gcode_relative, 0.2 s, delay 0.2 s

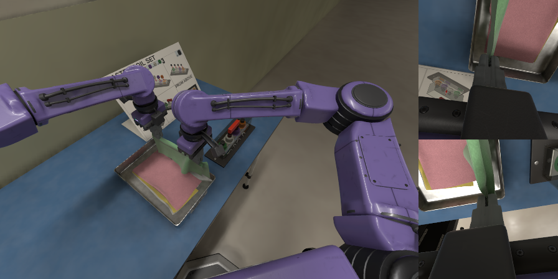R 430 -43 148, 1 -1 -100, 67 -75 2, 2. L 564 78 147, 1 -2 -100, -67 74 -2, 2. Base. Head -12 50. Camera 126 -17 605, 63 -13 -77, -21 -98 0

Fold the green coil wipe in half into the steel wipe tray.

T1 G91 G1 X-5.0 Y6.8 Z-6.7 A-1.7 B-1.6 C0.1 S0.0
T2 G91 G1 X-5.2 Y6.6 Z-7.5 A-1.6 B-1.6 C0.0 S0.6
